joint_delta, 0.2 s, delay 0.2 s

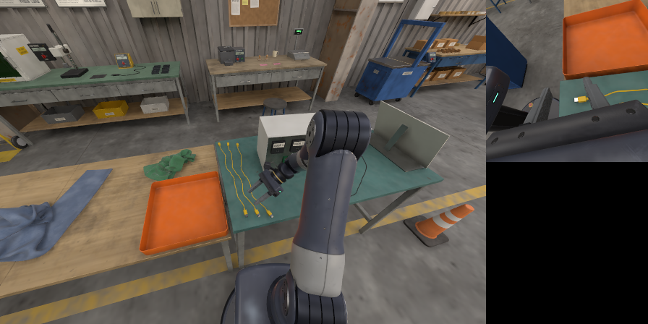R joints 8 44 95 45 79 34, 417 106 160, -31 74 -60, 92 39 1, 55. Torso joints 591. Base. Head 0 45. Camera 23 153 760, 71 0 -70, 0 -100 0

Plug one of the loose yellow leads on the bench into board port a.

R474544428389570441500 B500500500 E501500
